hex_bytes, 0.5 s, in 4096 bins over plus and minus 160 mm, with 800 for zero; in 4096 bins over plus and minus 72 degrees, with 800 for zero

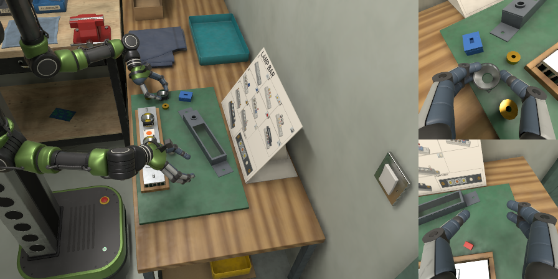R -45 925 714, 81 57 9, 11 0 -99, 65, tips 0 -42 146, 12 40 147, -12 41 147. L -171 1019 1172, 74 61 -27, -45 16 -88, 36, tips 0 28 145, 12 -20 145, -12 -32 147. Base. Camera 1058, 2 74 67, 100 -3 0

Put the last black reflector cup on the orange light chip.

8008008008008008007BC800800800800800800800800800A6185D68B7EA802810D44800800800800800800800800800800800800
